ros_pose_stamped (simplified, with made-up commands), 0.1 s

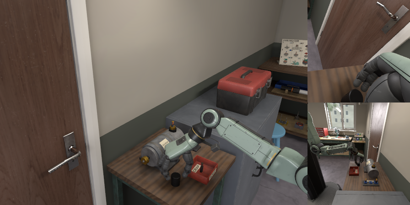R 529 203 48, 0 0 -100, 50 87 -1, 47, tips 20 23 148, 31 89 150, 8 90 149, -13 49 79. Camera -17 660 673, 77 -49 -41, -54 -84 1
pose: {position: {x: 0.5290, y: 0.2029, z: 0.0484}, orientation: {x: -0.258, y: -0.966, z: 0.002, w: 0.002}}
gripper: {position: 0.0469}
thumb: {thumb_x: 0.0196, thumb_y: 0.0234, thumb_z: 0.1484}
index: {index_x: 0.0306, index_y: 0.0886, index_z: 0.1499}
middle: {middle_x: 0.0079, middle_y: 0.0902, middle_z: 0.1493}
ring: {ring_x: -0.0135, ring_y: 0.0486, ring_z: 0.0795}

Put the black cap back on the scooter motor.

pose: {position: {x: 0.5291, y: 0.2030, z: 0.0333}, orientation: {x: -0.259, y: -0.966, z: 0.002, w: 0.001}}
gripper: {position: 0.0435}
thumb: {thumb_x: 0.0196, thumb_y: 0.0274, thumb_z: 0.1484}
index: {index_x: 0.0306, index_y: 0.0866, index_z: 0.1499}
middle: {middle_x: 0.0078, middle_y: 0.0882, middle_z: 0.1493}
ring: {ring_x: -0.0135, ring_y: 0.0486, ring_z: 0.0785}
